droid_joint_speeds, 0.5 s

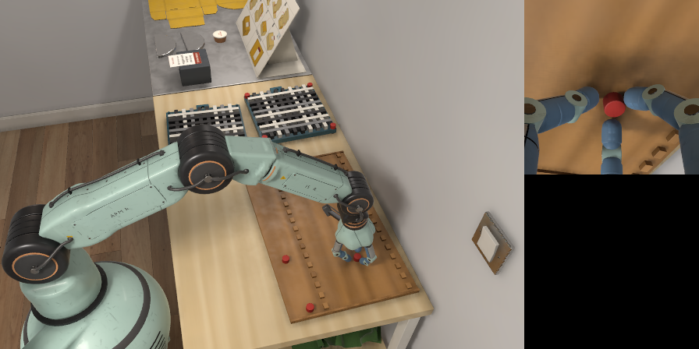R joints 136 65 63 7 48 -4, -521 -485 27, -12 -12 -99, -71 -69 17, 25, tips 0 -21 147, 18 10 146, -18 11 147. Torso joints 291. Base. Camera -702 254 1073, 37 -59 -72, -85 -53 0

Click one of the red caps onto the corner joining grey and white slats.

[0.00, 0.10, -0.29, -0.03, 0.33, 0.03, 0.82, 0.000, 0.000, 0.000, 0.000, 0.000, 0.000, 0.000, 0.000, 0.000, 0.000, 0.000, 0.000, 0.000]
